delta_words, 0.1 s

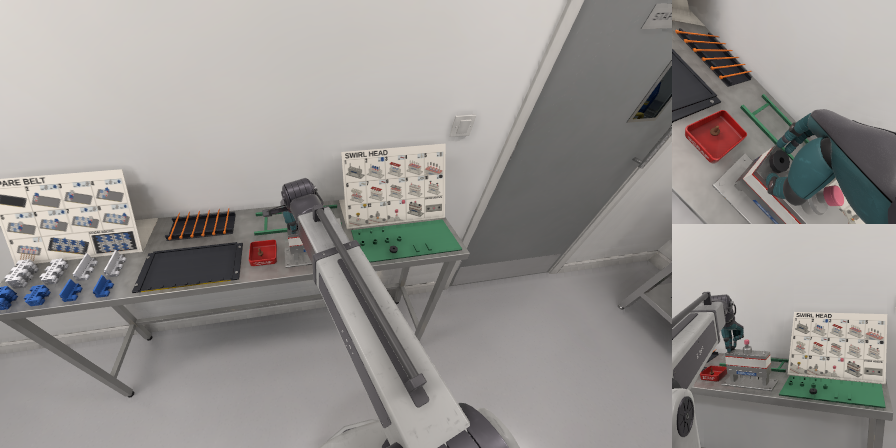R -145 622 666, 0 100 0, -34 -1 94, 39, tips 15 20 122, 24 74 123, 7 74 123, -8 31 78, -18 32 70. Base. Head -12 43. Camera 786, 0 68 73, 100 0 0

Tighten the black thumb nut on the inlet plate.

R right 0 ccw 16 close 1t500500500i500499500r500500499l500500500 B500500500
